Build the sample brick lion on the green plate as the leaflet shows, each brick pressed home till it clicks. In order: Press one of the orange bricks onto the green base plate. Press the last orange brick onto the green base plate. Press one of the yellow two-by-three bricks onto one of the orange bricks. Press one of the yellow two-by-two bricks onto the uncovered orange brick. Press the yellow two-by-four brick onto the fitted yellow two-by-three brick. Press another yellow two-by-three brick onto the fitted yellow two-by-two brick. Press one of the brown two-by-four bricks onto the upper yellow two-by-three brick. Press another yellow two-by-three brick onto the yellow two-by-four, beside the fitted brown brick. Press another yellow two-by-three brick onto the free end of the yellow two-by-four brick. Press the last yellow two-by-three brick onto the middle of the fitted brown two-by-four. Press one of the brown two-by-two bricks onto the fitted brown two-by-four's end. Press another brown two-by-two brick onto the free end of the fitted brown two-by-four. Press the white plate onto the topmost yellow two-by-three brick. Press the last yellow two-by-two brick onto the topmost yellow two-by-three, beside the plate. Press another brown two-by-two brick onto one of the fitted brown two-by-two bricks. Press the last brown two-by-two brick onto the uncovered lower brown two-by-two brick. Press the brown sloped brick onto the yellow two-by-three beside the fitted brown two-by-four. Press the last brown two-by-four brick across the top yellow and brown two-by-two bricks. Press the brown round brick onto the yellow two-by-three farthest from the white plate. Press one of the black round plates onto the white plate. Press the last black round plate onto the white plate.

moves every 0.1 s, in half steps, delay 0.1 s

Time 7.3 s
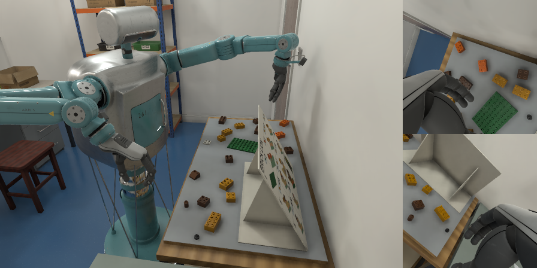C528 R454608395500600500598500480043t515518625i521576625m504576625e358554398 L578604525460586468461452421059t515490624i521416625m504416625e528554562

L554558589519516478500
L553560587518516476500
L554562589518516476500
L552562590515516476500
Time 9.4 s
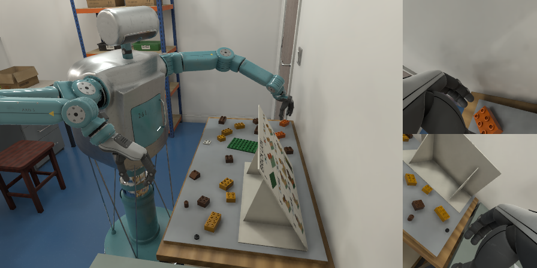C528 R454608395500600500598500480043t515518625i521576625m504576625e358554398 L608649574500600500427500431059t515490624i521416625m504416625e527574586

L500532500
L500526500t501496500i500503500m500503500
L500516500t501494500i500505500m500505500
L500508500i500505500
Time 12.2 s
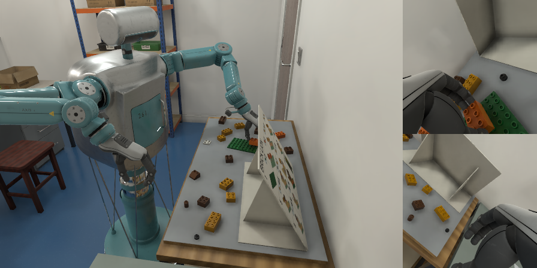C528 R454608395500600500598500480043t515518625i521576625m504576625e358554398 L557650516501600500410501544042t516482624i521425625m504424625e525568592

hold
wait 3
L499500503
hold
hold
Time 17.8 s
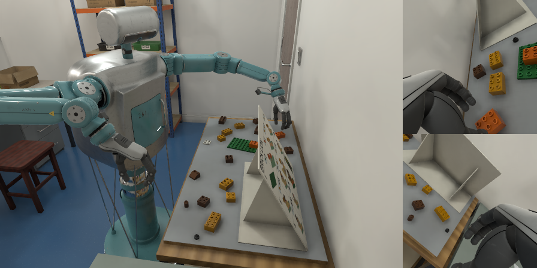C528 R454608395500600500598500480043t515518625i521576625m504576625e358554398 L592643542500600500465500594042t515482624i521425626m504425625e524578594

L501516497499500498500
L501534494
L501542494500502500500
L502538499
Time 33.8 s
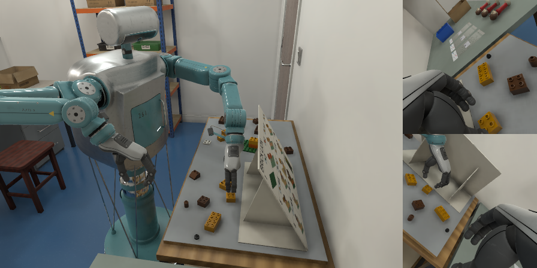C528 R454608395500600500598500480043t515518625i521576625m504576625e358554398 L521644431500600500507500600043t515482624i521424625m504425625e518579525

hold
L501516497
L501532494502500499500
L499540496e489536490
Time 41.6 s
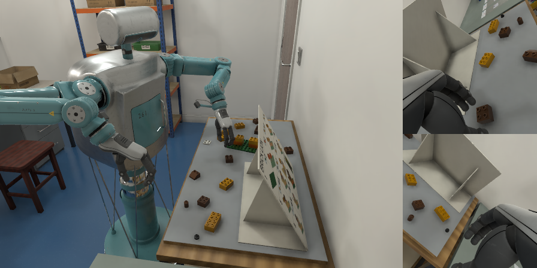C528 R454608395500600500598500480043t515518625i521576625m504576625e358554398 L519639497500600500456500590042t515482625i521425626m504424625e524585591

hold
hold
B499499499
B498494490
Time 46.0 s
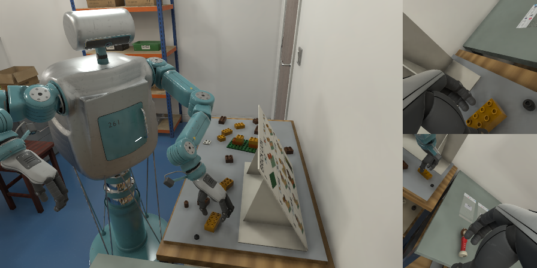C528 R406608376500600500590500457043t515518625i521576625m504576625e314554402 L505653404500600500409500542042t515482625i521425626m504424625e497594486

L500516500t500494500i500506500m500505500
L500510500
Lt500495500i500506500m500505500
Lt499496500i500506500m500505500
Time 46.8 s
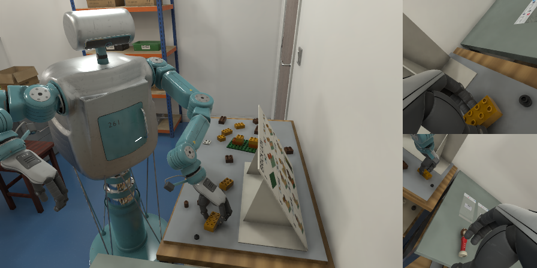C528 R406608376500600500590500457043t515518625i521576625m504576625e314554402 L505653405501600500409500542029t515476624i521433626m504431625e498594487

L501460525500518500500t502474492i499516494m500507497
L500468535500530500500i499516495
L499472548501542501500m500507498e560480568
L497474560501548501500e562478581
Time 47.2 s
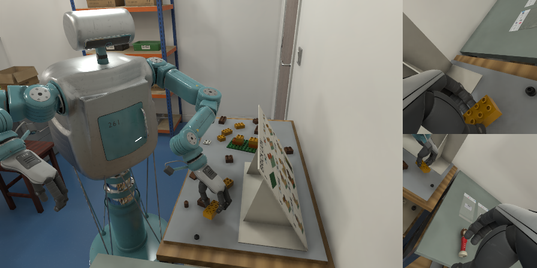C528 R406608376500600500590500457043t515518625i521576625m504576625e314554402 L505646412501600500420500560026t515474624i521433625m504432625e508591497

L499476567500552500500e558480588
L497482568501552501500
L499482569501552501500
L497480568501552501500
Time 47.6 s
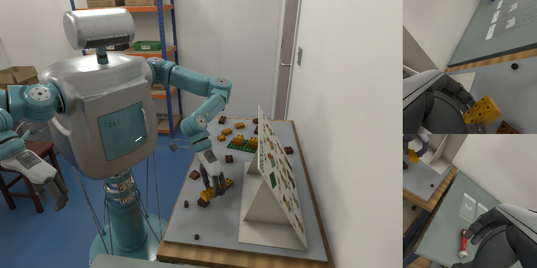C528 R406608376500600500590500457043t515518625i521576625m504576625e314554402 L505641426501600500448500586026t515473624i521433625m504432625e519587516

L497482562501548501500
L498486555500542503500
L500488551500528503500
L499488545500516500500e509482549
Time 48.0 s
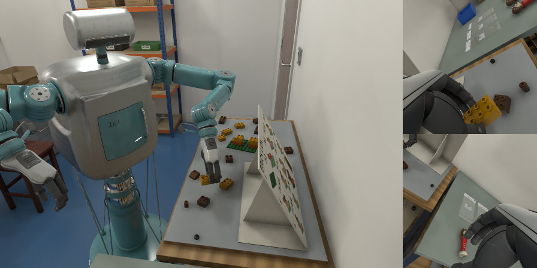C528 R406608376500600500590500457043t515518625i521576625m504576625e314554402 L504638439500600500476500597026t515473624i521433625m504432625e523584532

L498492528500508500500
hold
hold
hold
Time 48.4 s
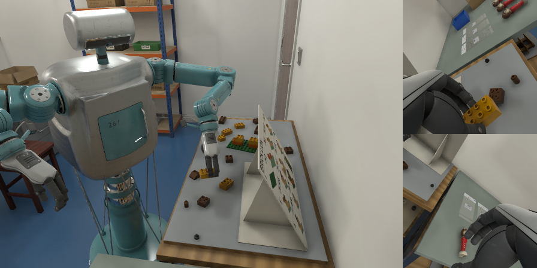C528 R406608376500600500590500457043t515518625i521576625m504576625e314554402 L504637442500600500479500598026t515473624i521433625m504432625e524582535

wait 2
L501500499
hold
L501500499
hold
Lt503477493
B500501501
B497508510
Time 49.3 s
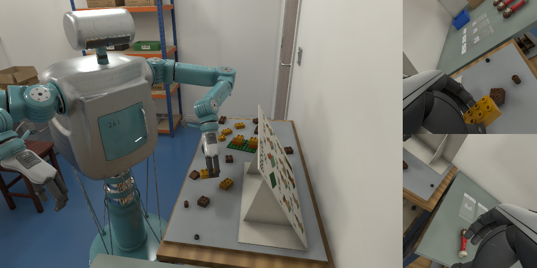C528 R406608376500600500590500457043t515518625i521576625m504576625e314554402 L504637442500600500479500598026t515473624i521433625m504432625e524582535

B491520527
B485532544
B481540555
B479542559
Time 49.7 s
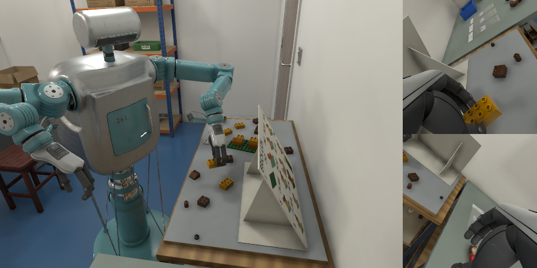C528 R429608395500600500595500470043t515518625i521576625m504576625e330554406 L517637475500600500465500594026t515473624i521433625m504432625e523582564

B480540555
B484532545
B490521529
B497508511
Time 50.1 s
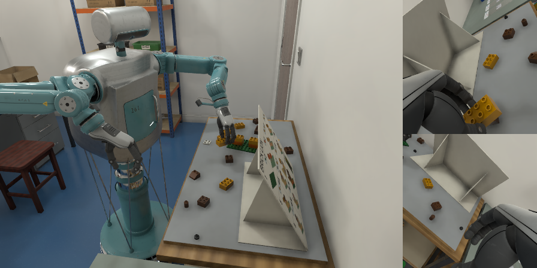C528 R445607413500600499598500481043t515518625i521576625m504576625e348554414 L523637503500600499455501589026t515473624i521433625m504432625e517582597

hold
hold
hold
hold
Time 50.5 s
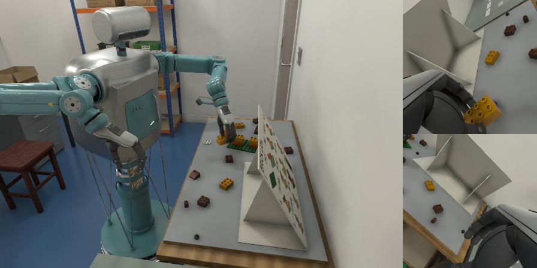C528 R445608412500600500598500481043t515518625i521576625m504576625e349554414 L523637502500600500455500589026t515473624i521433625m504432625e517582596

hold
hold
L508480505500502500500
L518464510500508500500
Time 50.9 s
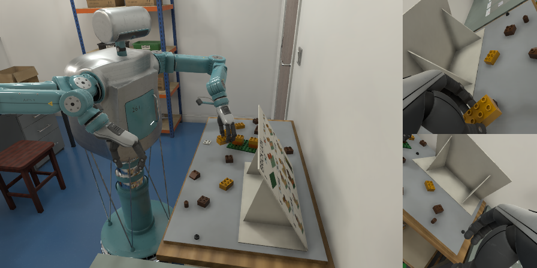C528 R445608412500600500598500481043t515518625i521576625m504576625e349554414 L523636502500600500455500589026t515473624i521433625m504432625e517582597

L531470515500518500500
L542486521500532500500
L554498525500542500500
L564504530500548500500
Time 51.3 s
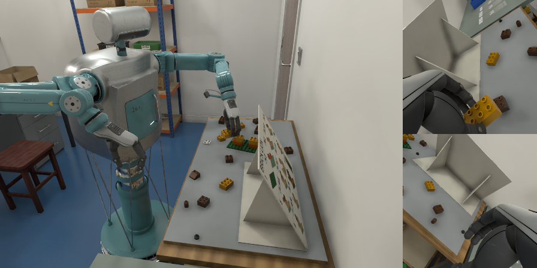C528 R445608412500600500598500481043t515518625i521576625m504576625e349554414 L533632507500600500479500598026t515473624i521433625m504432625e517578601

L568508532500552500500
L568510532499554498500
L567514531499556498500
L563518528499554498500
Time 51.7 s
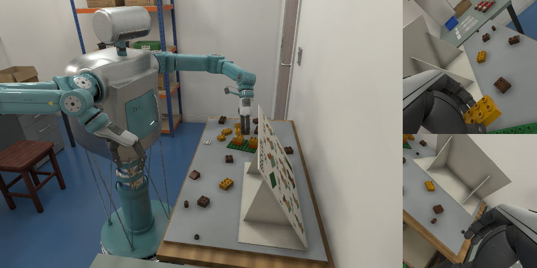C528 R445608412500600500598500481043t515518625i521576625m504576625e349554414 L548634514500600499518501598026t515473624i521433625m504432625e517582598

L554520525499548498500
L545524521499538498500
L529532515500524500500
L515536509502512499500
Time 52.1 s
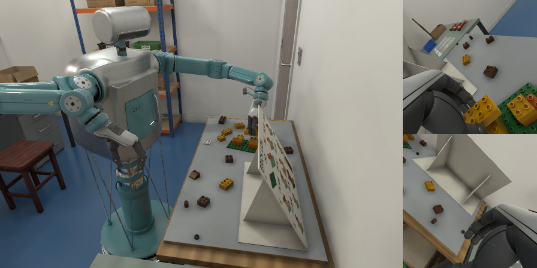C528 R445608412500600500598500481043t515518625i521576625m504576625e349554414 L556639517499600498540502592026t515473624i521433625m504432625e518586587

L507524503
L503508501
hold
L501500502500500500500
hold
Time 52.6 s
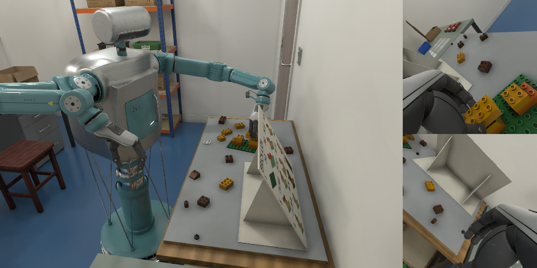C528 R445608412500600500598500481043t515518625i521576625m504576625e349554414 L557642518500600499542501591026t515473624i521433625m504432625e518587586

L500500500
Lt502477493m501508497
hold
L499500498
L498500497
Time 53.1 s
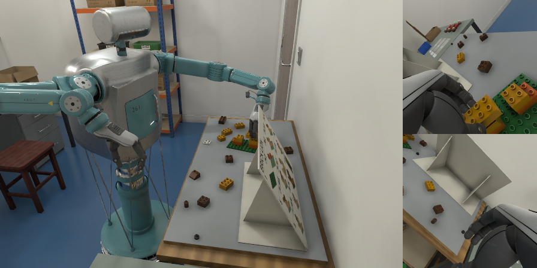C528 R445608412500600500598500481043t515518625i521576625m504576625e349554414 L557642518500600499542501591026t515474624i521433625m504432625e518587586

hold
hold
hold
L502500499
L503502501
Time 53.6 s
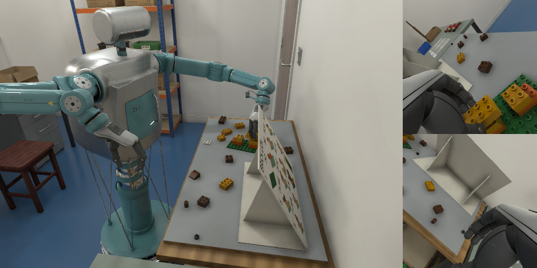C528 R445608412500600500598500481043t515518625i521576625m504576625e349554414 L557642517500600499542501591026t515474624i521433625m504432625e518587585

hold
L500500500
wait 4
L499500498
hold
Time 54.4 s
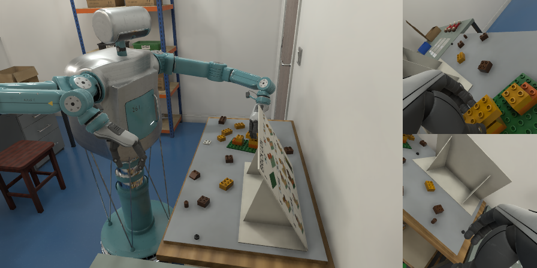C528 R445608412500600500598500481043t515518625i521576625m504576625e349554414 L557642517500600499542501591026t515474624i521433625m504432625e518587585

hold
hold
L500506500
L500510500
L500512500
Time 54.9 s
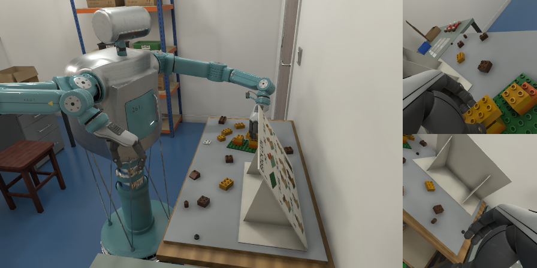C528 R445608412500600500598500481043t515518625i521576625m504576625e349554414 L556643517500600499542501591026t515474624i521433625m504432625e518588585

L500514500
L501518502
L501522502
L503522501
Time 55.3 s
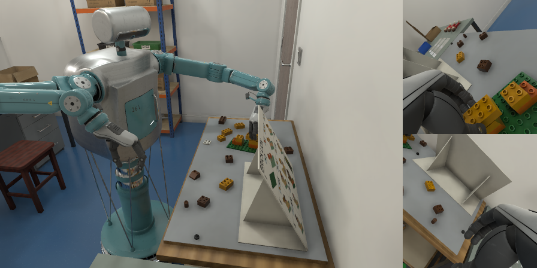C528 R444608412500600500598500481043t515518625i521576625m504576625e349554414 L557644517500600498542502591026t515474624i521433625m504432624e518588585

hold
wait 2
L501510502
L501504502e503494501
L500502500
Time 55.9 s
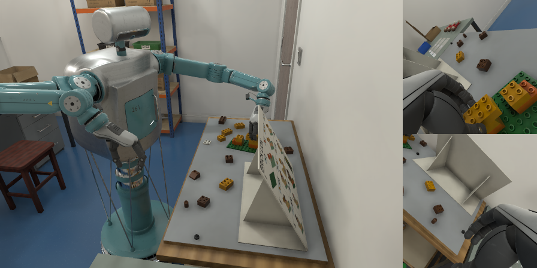C528 R444608412500600500598500481043t515518625i521576625m504576625e349554414 L557644517500600498542502591026t516474624i521433625m504432624e518588584

Lt502482495i500512496m500506498
L500502500t501494499i500504499m500502499
L500500500t500501500i500499500m500499500
L501498502t500501500i500499500m500499500
L501494502t500501500i500498500m500498500
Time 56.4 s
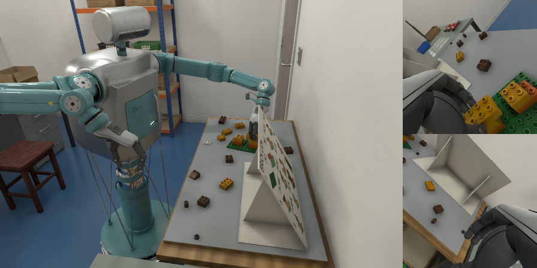C528 R445608412500600500598500481043t515518625i521576625m504576625e349554414 L557644517500600499542501591030t516476624i521431625m504431625e518587585

L499478510t500502500i500498500m500498500
L495462522500496500500i500498500m500498500
L490464547500484500500t500506500i500494500m500495500
L485476569500472500500
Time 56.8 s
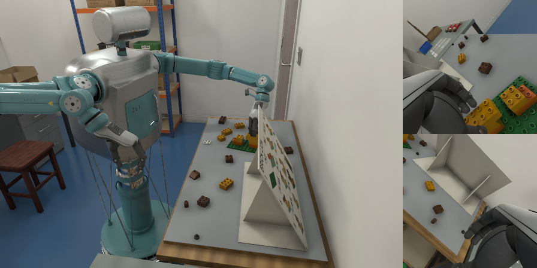C528 R445608412500600500598500481043t515518625i521576625m504576625e349554414 L556638522500600499537501593035t515478624i521428625m504428625e518585593

L478490592501462502500
L474498604501458502500e456482628
L473502610500456500500
L472502608500456500500
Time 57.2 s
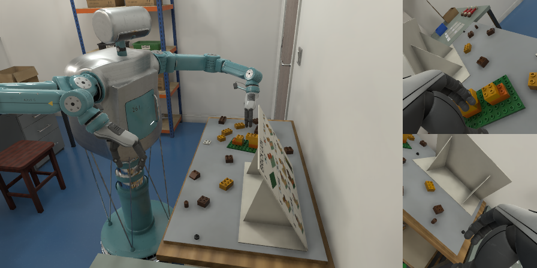C528 R445608412500600500598500481043t515518625i521576625m504576625e349554414 L551637544501600500508500600043t515482624i521424625m504425625e509581620

L473504603501458502500
L477506593501462502500
L483512580501468502500
L486518566500474500500
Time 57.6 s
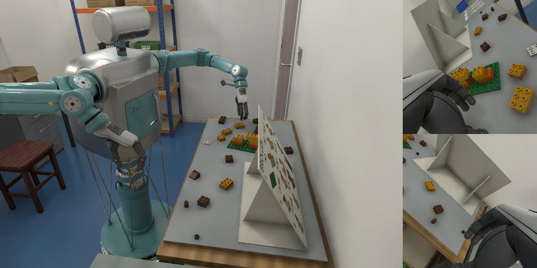C528 R445608412500600500598500481043t515518625i521576625m504576625e349554414 L546638564501600500480500598043t515482624i521424625m504425625e495578638

L490528544500484500500
L495532525501492502500
L498522508
L501508502
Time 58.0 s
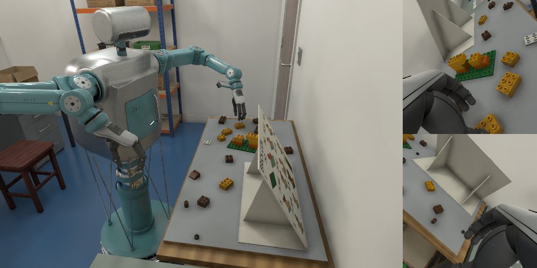C528 R445608412500600500598500481043t515518625i521576625m504576625e349554414 L545643570500600500472500596043t515482624i521424625m504425625e490577642

hold
hold
L500516500
L503532501
L503540501
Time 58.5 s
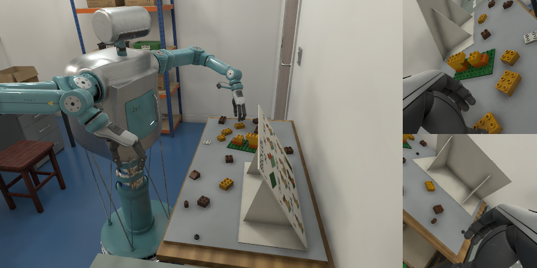C528 R445608412500600500598500481043t515518625i521576625m504576625e349554414 L545646570500600501472499596043t515482624i521424625m504425625e491578641

L502538499499502498500
L500532500
L498524501t500496500i500503500m500502501
L500516500t500494500i500505500m500504501
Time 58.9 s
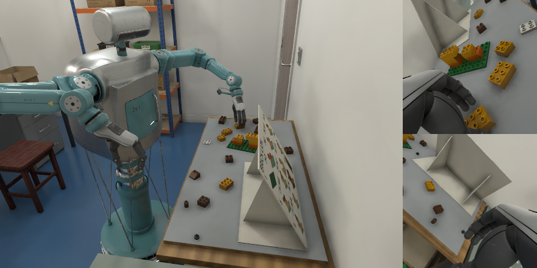C528 R445608412500600500598500481043t515518625i521576625m504576625e349554414 L545653570500600500473500596043t515482624i521424625m504425625e492580640

L500510500i500505500m500504500
Lt500495500i500505500m500506500
Lt500496500i500505500m500506500
Lt500496500i500505500m500505500
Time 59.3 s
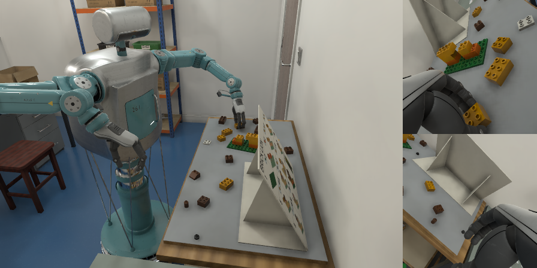C528 R445608412500600500598500481043t515518625i521576625m504576625e349554414 L545655570500600500473500596030t516476624i521431626m504431626e492581640

L501496497t500499500i500501500m500501500
L499476491500502500500t500491498i500505499m500502499
L499454479498508501500t501482495i499510497m500505498
L495446456500520500500t502477493i499514496m500507497
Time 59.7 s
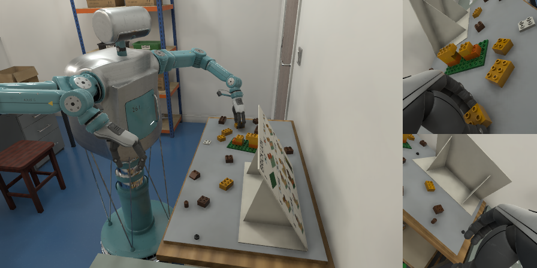C528 R445608412500600500598500481043t515518625i521576625m504576625e349554414 L545652569500600500474500597028t515475624i521432626m504432626e493580639

L492448432500534500500t502479494e538498466
L491450408500546500500t502478493i500515495m500509497e554500447
L490450392500552500500
L488452389500552500500
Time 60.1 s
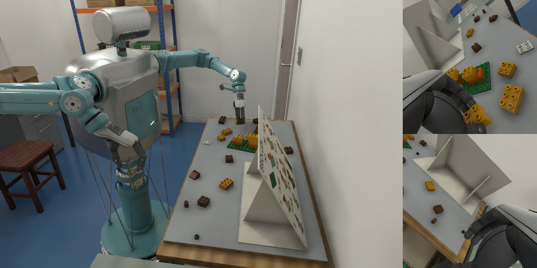C528 R445608412500600500598500481043t515518625i521576625m504576625e349554414 L543639550500600500506500600026t515474624i521433625m504433625e503580629

L487458394498550501500
L490468407498544501500
L491484420500536500500
L495506444500522500500
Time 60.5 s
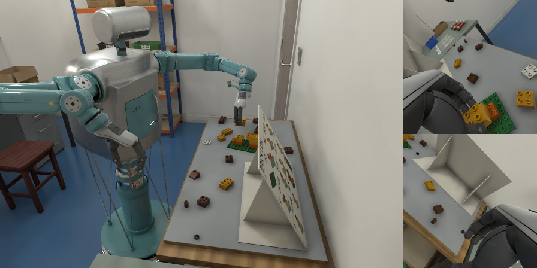C528 R445608412500600500598500481043t515518625i521576625m504576625e349554414 L540632530500600499538501593026t515474624i521433625m504433625e514582610

L498524468500510500500
L499522487500504500500
hold
hold
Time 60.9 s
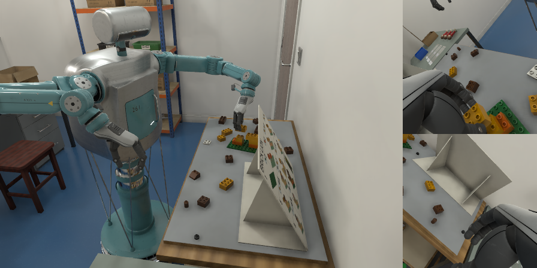C528 R445608412500600500598500481043t515518625i521576625m504576625e349554414 L540636525500600499543501590026t515474624i521433625m504433625e515584605

hold
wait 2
L501502502
hold
hold
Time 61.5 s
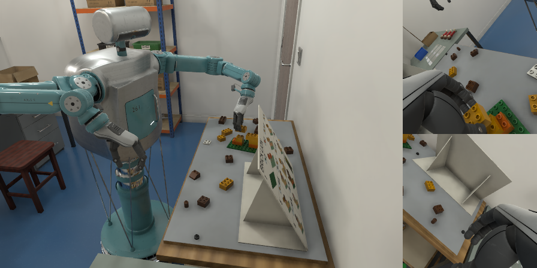C528 R445608412500600500598500481043t515518625i521576625m504576625e349554414 L540636525500600499542501591026t515474624i521433625m504433625e515584605

hold
L500504500500502500500e502494499
L502512499499502498500
L503526498
L503536498
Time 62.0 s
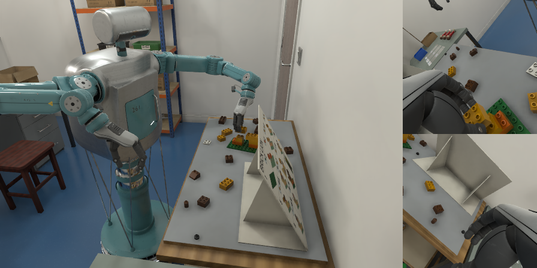C528 R445608412500600500598500481043t515518625i521576625m504576625e349554414 L540639525500600499543501590026t515474624i521433625m504433625e515584605

L503526498
L502510499
hold
hold
hold
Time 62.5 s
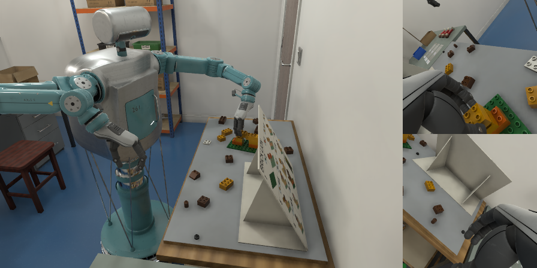C528 R445608412500600500598500481043t515518625i521576625m504576625e349554414 L541642525500600499543501590026t515474624i521433625m504433625e515586604

L499500498
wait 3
L502504499
L503510498
L502516499
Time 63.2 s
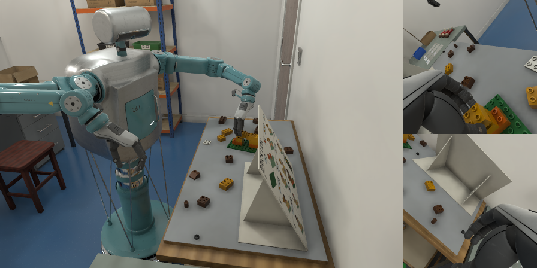C528 R445608412500600500598500481043t515518625i521576625m504576625e349554414 L541643525500600499543501590026t515474624i521433625m504433625e515586604

L500518500
L500518500
hold
hold
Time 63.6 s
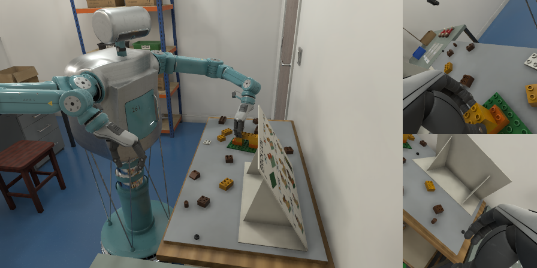C528 R444608412500600500598500481043t515518625i521576625m504576625e349554414 L541644524501600498543501590026t516474624i521433625m504433625e515587603

L501506502
L501502502t501483495i499510497m500506498
L500500500t500494499i500504499m500502499
L500500500t500501500i500499500m500499500
L500498500t500501500m500499500
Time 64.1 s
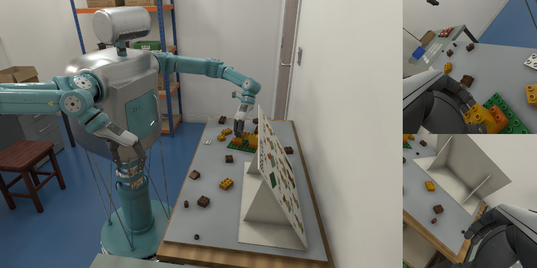C528 R445608412500600500598500481043t515518625i521576625m504576625e349554414 L541644525500600499543501590028t516475624i521432625m504432625e515587603

L501494502t500502500i500499500m500498500
L506478506500498500500t500502500i500498500m500498500
L510464512500492500500t500505500i500495500m500495500
L517468520500478500500t500504500i500495500
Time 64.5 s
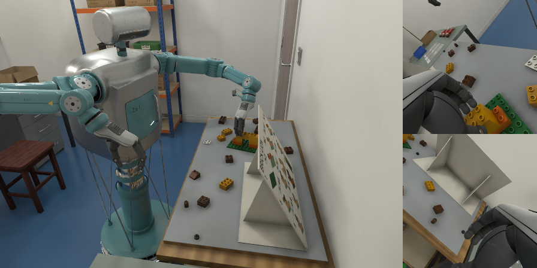C528 R445608412500600500598500481043t515518625i521576625m504576625e349554414 L543639526501600499539501592036t516479624i521428625m504428625e515585605

L522480526500464500500t500502500i500498500m500498500
L527490530500454500500t500502500i500497500m500497500e484482546
L529494534500446500500e483480547
L533496536500444500500
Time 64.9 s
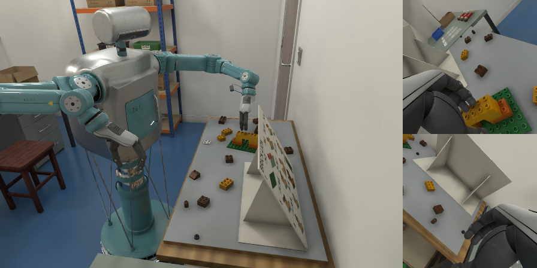C528 R445608412500600500598500481043t515518625i521576625m504576625e349554414 L548637533501600499504501600042t515481624i521425625m504424625e512582614

L534498538500444500500
L532500539500442500500
L531502537500442500500
L533502536500442500500
